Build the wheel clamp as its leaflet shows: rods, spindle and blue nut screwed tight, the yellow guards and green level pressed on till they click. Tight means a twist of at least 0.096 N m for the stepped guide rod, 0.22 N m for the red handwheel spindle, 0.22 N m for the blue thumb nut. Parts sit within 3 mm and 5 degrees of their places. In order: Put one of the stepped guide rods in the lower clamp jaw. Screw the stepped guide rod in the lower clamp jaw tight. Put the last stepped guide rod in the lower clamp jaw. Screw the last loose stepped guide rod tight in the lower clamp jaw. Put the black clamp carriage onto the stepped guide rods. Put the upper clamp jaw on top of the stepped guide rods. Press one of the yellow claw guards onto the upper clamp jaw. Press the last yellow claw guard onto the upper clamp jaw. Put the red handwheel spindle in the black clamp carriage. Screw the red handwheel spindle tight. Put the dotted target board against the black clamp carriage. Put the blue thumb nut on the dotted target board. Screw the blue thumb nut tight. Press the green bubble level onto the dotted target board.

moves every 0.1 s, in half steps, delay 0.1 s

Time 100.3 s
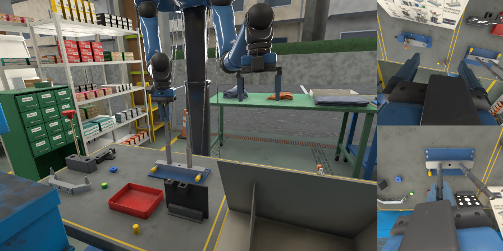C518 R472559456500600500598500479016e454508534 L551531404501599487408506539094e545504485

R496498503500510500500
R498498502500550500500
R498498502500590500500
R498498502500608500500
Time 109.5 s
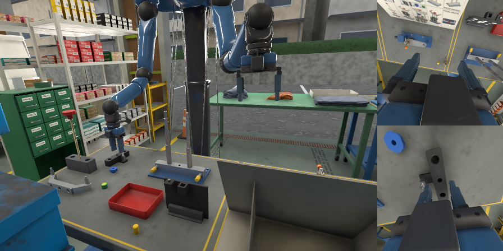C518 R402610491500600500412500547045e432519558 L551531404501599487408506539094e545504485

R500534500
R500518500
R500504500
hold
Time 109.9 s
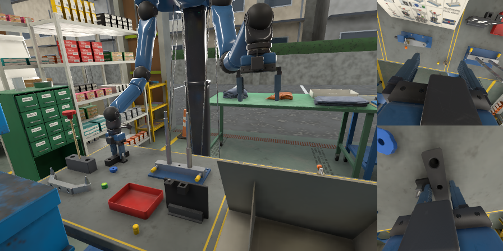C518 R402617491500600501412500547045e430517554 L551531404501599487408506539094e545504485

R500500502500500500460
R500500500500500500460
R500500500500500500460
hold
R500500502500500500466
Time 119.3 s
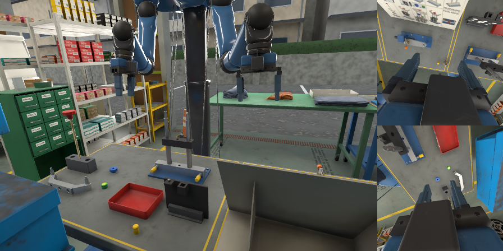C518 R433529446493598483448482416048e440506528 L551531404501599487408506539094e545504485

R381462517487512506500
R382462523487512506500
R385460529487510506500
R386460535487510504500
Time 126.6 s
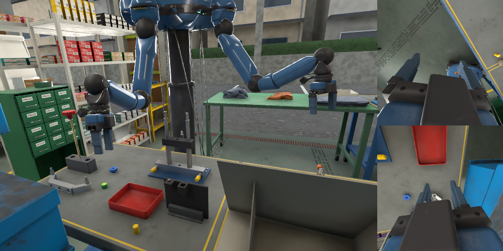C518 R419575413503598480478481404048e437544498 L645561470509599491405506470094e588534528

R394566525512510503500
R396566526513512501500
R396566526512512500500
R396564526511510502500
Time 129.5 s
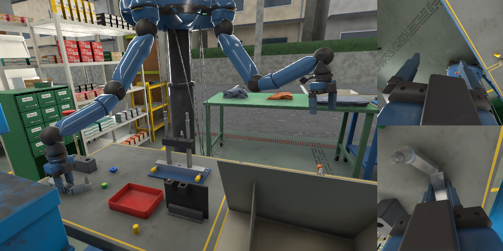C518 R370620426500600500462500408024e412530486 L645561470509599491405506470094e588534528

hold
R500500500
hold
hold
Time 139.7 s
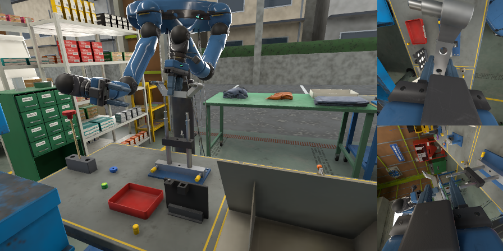C518 R444530434596525491475597500044e420528509 L482534458485597481562524575030e519516531

hold
hold
hold
hold
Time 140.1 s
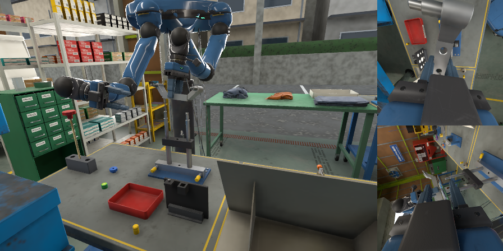C518 R444532430596525491475597501044e420528509 L483536454485597483562523575030e520516530

hold
hold
hold
hold
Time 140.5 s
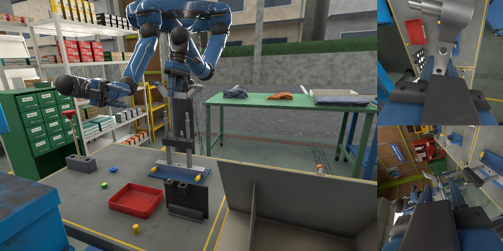C518 R444531433596525491475597501044e420528509 L482534457485597482562524575030e520516531

L504514509505482496500
L507530519511464493500
L506538520514460492500
L505532515511466493500
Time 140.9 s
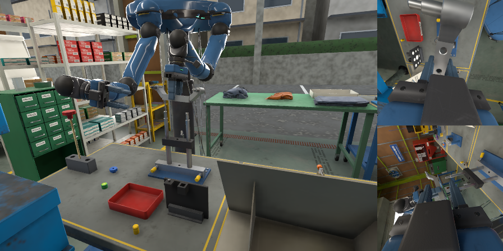C518 R444532432596525491475597501044e420528509 L483539457490598485552518583030e519517532

L503518507507480497500
hold
L502496501
hold
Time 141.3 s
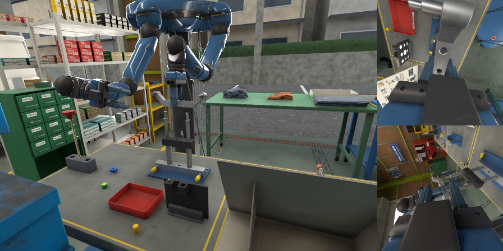C518 R444532432596525491475597501044e420528509 L484544459494599489538512592030e518517532

hold
hold
L499496502
L498496503
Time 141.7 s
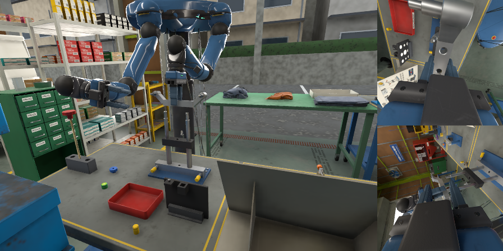C518 R444531432596525491475597501044e420528509 L484544459494599489538512592030e518517532

hold
hold
hold
L493498484508500495500
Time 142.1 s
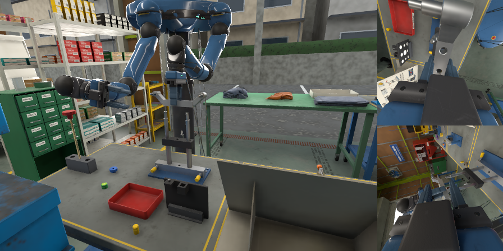C518 R444531432596525491475597501044e420528509 L484544459494599489538512592030e518517532

L487500471514500492500
L485500470514500492500
L488502474510500495500
L492504486
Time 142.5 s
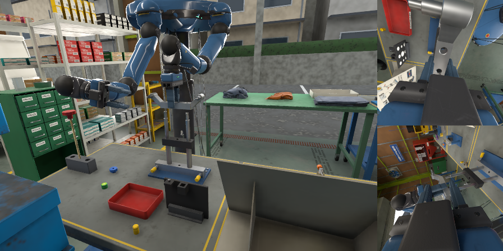C518 R444532432596525491475597501044e420528509 L481545454499600499538501592030e515507526

L499510497
L501512503
L501512503
L500514500
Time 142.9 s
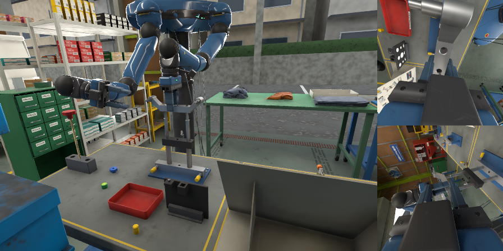C518 R444531432596525491475597501044e420528509 L481548453499600500538500592030e514503524

L500518500
L499522502
L499520502
L501520503500500500500
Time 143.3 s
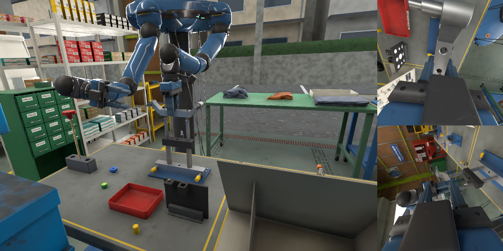C518 R444532432596525491475597501044e420528509 L481553452500600500538500592030e515504525

L501518503
L499510502
hold
hold
L500496500
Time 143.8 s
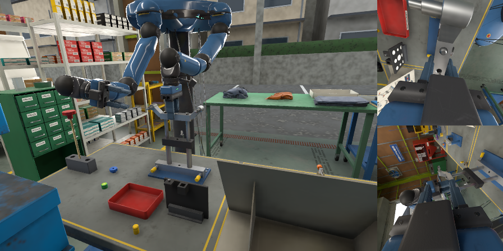C518 R444531432596525491475597501044e420528509 L481556452500600500538500592030e515504525

hold
hold
hold
L499498502500500500514
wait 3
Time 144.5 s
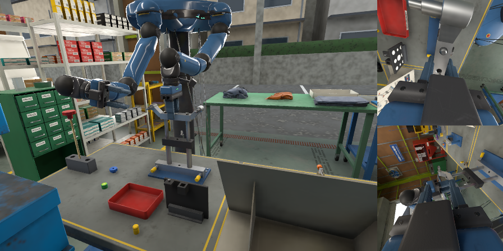C518 R444531432596525491475597501044e420528509 L481556452500600500539500592030e515504525

hold
hold
R503500502497500501494 L502492501
R512500503492498505500 L502468501
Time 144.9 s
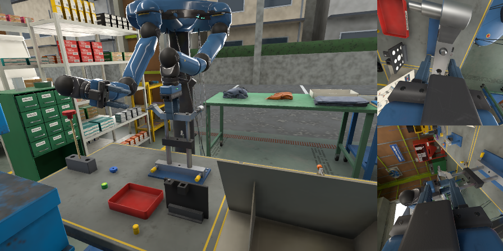C518 R444531432596525491475597501044e420528509 L481555453500600500539500592044e515504525

R526500504483492513500 L501448503
R546502509469486521500 L504442505497498501500
R563502512457484528500 L511452509491496504500
R572502513451482531500 L525468517483494509500
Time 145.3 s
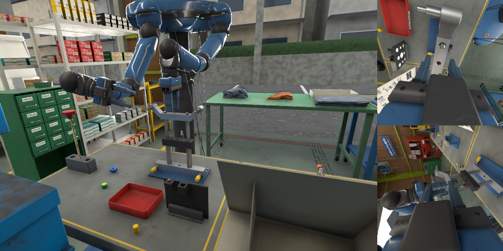C518 R449532433594533493467593486038e424530510 L481546453499600499538501592044e515504525

R574502512449480535500 L534482525477490512500
R580502515445478537500 L548492529477488512500
R587502518438476540500 L562498528480484509500
R592502518435474542500 L584508527486480508500
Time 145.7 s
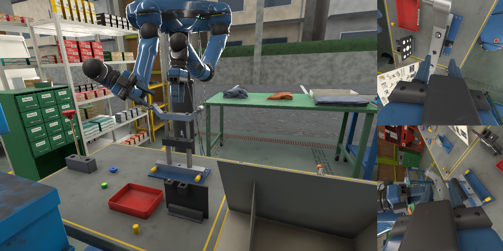C518 R466533435584553489450569447038e433535513 L488541458492598483531518593044e521519533

R591500520435474542500 L605520528489478507500
R590500522435474542500 L621532528494474506500
R590498522432474543500 L627538525498472503500
R589496523432474543500 L627540525501474503500
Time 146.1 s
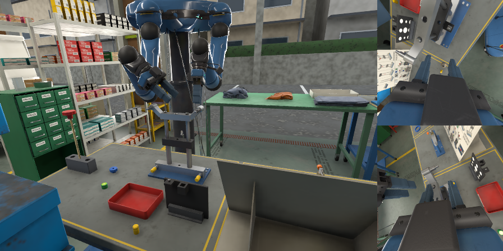C518 R486533440568569473450516415038e446540520 L510545464491596473514528595044e533533544

R588496525435476542500 L622540529503474502500
R587496527436474543500 L618540534504474500500
R587496527438472544500 L615540537505476499500
R586502524443472548500 L613540540507476500500
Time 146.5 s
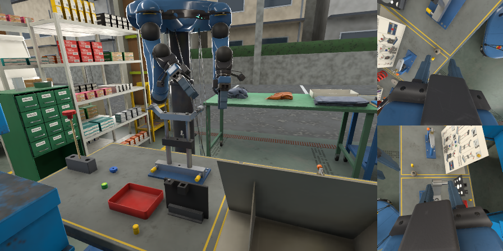C518 R505532445552569449472458414038e457545531 L537554470494596473494527596044e545541553

R586510519452470553500 L612540542507476500500
R587518511461470561500 L612542547510474499500
R585526502468470565500 L610540550510474499500
R584534500475470569500 L606540552512476500500
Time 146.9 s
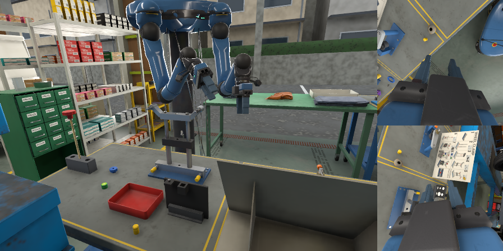C518 R522534449540565436509427432038e466546538 L559562478498597477478522595044e554545561

R584538500482470573500 L602540555512476500500
R586536501482470576500 L600540558511474502500
R586536501482470576500 L599540560511476502500
R587536503482472576500 L598540562509476501500
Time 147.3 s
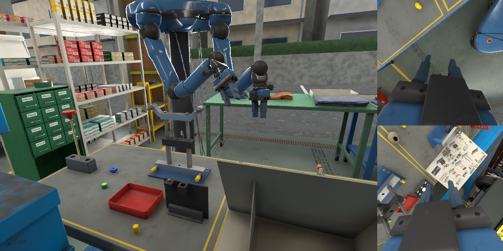C518 R544542449516569430567440456038e481540535 L585572491501599486458513590044e560547568

R587532503482472573500 L594538564507474500500
R577528504484474565500 L589540565507474500500
R562522505487478553500 L586540566507476500500
R543514503493486535500 L574534559507480500500
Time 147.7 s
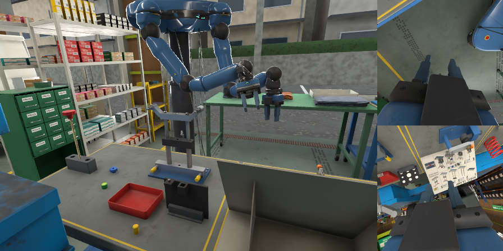C518 R560549449496564423595478477038e498530535 L603580504501600491443508582044e564548574

R522508502496492519500 L558526547505482499500
R507504500498496508500 L538516530504488498500
L521510520503494499500
L513504513503496499500
